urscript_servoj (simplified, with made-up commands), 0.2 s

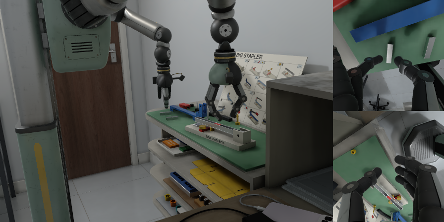R joints 118 51 -129 125 -67 5 -7, 425 -265 944, -1 0 -100, -97 23 1, 26, tips 0 -23 145, 23 21 147, 0 21 147, -23 21 147. L joints 97 65 -123 119 -66 -11 -140, 405 350 842, 1 3 -100, -19 -98 -3, 22, tips 0 21 145, 23 -98 133, 0 -19 147, -23 -101 131. Torso joints 755. Base. Camera 30 -1125 1203, 24 94 -25, 96 -26 -6
right: servoj([2.0597, 0.8847, -2.2558, 2.1882, -1.1630, 0.0862, -0.1207])
right: rq_move(203)
right: set_thumb([0.000, -0.023, 0.145])
right: set_index([0.023, 0.021, 0.147])
right: set_middle([0.000, 0.021, 0.147])
right: set_ring([-0.023, 0.021, 0.147])
left: servoj([1.6990, 1.1355, -2.1467, 2.0722, -1.1550, -0.1952, -2.4412])
left: rq_move(211)
left: set_thumb([0.000, 0.021, 0.145])
left: set_index([0.023, -0.098, 0.133])
left: set_middle([0.000, -0.019, 0.147])
left: set_ring([-0.023, -0.101, 0.131])
set_torso([0.755])
set_base([0.000, 0.000, 0.0000])

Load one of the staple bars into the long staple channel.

right: set_index([0.023, 0.020, 0.147])
right: set_ring([-0.023, 0.020, 0.147])
left: servoj([1.6719, 1.1307, -2.1532, 2.0654, -1.1297, -0.2157, -2.4471])
left: set_thumb([0.000, 0.020, 0.145])
left: set_index([0.023, -0.102, 0.130])
left: set_middle([0.000, -0.019, 0.146])
left: set_ring([-0.023, -0.103, 0.129])
set_base([0.000, 0.000, 0.0004])
